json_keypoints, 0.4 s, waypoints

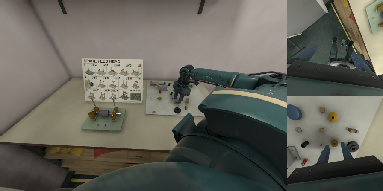R 295 -550 889, 1 2 -100, -92 40 0, 36. L 305 177 1165, 0 0 -100, 0 -100 0, 110. Base. Head -42 40. Camera 92 -57 1330, 57 -51 -64, -67 -74 0
{"right": {"points": [293.8, -552.5, 1009.4, 320.9, -561.7, 889.4, 269.2, -539.0, 889.3]}, "left": {"points": [304.9, 177.4, 1284.5, 305.1, 112.3, 1164.6, 304.9, 242.3, 1164.4]}, "base": [0.0, 0.0, 0.000], "head": [-0.735, 0.697]}

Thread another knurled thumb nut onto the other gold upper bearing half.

{"right": {"points": [295.0, -553.0, 984.7, 322.0, -564.5, 865.0, 271.8, -538.9, 864.5]}, "left": {"points": [304.9, 177.5, 1284.5, 305.2, 112.3, 1164.6, 304.9, 242.3, 1164.4]}, "head": [-0.732, 0.698]}
